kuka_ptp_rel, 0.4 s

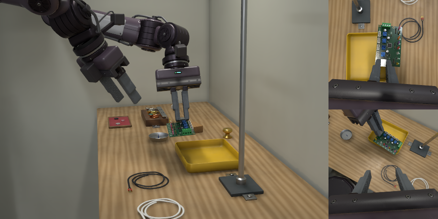R joints 54 12 -64 58 -53 -16 -147, 596 59 189, 20 51 -84, 97 -23 10, 55. L joints 27 -5 23 57 -21 -68 129, 635 222 112, 30 -28 -91, -77 -64 -6, 11. Torso joints 930. Camera 1192 -616 375, -57 78 -24, 81 58 -3

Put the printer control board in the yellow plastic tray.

R: PTP_REL {A1 0.02, A2 -0.04, A3 -0.01, A4 -0.07, A5 0.00, A6 0.01, A7 -0.02}
L: PTP_REL {A1 -1.78, A2 -1.70, A3 0.81, A4 0.81, A5 13.70, A6 7.25, A7 8.37}
L: GRIP(0.0)
